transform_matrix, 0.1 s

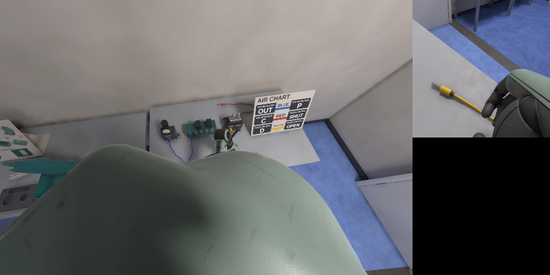R 461 52 922, 43 6 -90, -40 -88 -25, 15, tips 22 32 129, 23 80 131, 8 52 89, -13 48 80. Base. Camera 81 36 1801, 36 25 -90, 57 -82 0
matrix: 0.811 -0.401 0.425 0.461 -0.468 -0.881 0.061 0.052 0.350 -0.249 -0.903 0.922; gripper: 0.015; thumb: 0.022 0.032 0.129; index: 0.023 0.080 0.131; middle: 0.008 0.052 0.089; ring: -0.013 0.048 0.080
base: 0.000 0.000 0.000

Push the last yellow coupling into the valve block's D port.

matrix: 0.763 -0.498 0.411 0.481 -0.532 -0.846 -0.037 0.006 0.366 -0.190 -0.911 0.911; index: 0.023 0.080 0.130; middle: 0.008 0.053 0.089
